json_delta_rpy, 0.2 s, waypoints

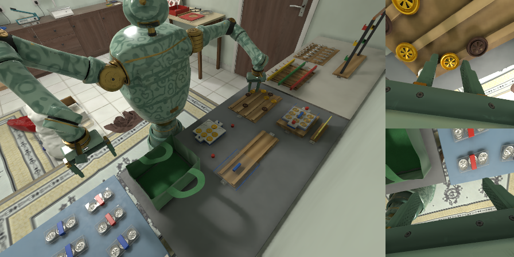R 309 -455 215, 0 0 -100, 0 -100 0, 110. L 326 532 22, -1 0 -100, -71 -71 1, 41. Base. Camera 811 -423 741, -53 44 -73, 68 73 -6

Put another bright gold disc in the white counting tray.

{"right": {"position": {"x": 0.2, "y": -0.3, "z": -0.2}}, "left": {"position": {"x": 0.0, "y": 0.0, "z": 0.2}, "rotation": {"roll": -0.4, "pitch": -0.2, "yaw": 0.0}, "grip": 0.27}}
